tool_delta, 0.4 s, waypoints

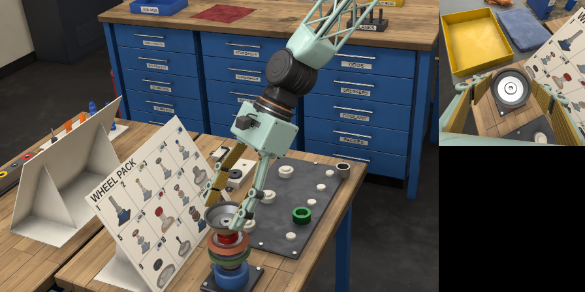R -56 769 1032, -50 81 -31, -53 1 85, 99. Camera 977, -5 50 86, 100 9 0

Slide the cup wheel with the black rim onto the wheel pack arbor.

R487499518500500500515
